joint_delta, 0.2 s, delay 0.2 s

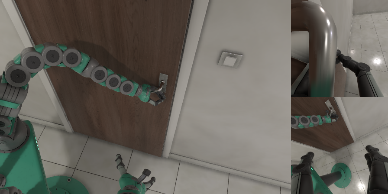R joints 17 1 21 23 4 26 41, 512 -294 1164, 36 62 -69, 52 -75 -40, 126, tips 0 -75 146, 12 74 147, -12 74 147. L joints -20 12 20 25 0 -3 35, 823 74 923, 76 -28 -58, -48 -85 -23, 0, tips 0 4 144, 12 -5 146, -12 -5 146. Camera 397 -583 2098, 25 50 -83, 91 -42 2

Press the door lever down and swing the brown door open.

L518485445524539502510500t500500500i500500500m500500500
